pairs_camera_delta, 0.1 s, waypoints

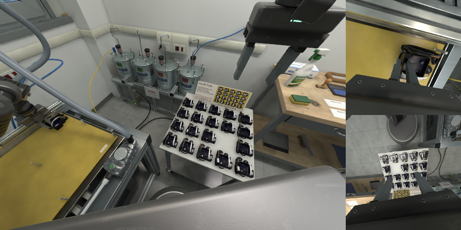R 190 -91 270, 0 63 78, -96 -21 17, 62. L -717 59 667, -8 59 80, 38 -72 58, 14. Base. Head -9 51. Camera 1463, 0 -63 -78

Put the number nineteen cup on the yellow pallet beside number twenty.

R: position x=+0 y=+0 z=+0 rotation rx=+0.3 ry=+0.2 rz=+0.2 | L: position x=-1 y=-3 z=-6 rotation rx=-0.1 ry=+0.0 rz=+0.0 | base forward=+0 left=+0 turn_left=+0.1 | head pan=-1.0 tilt=-0.3
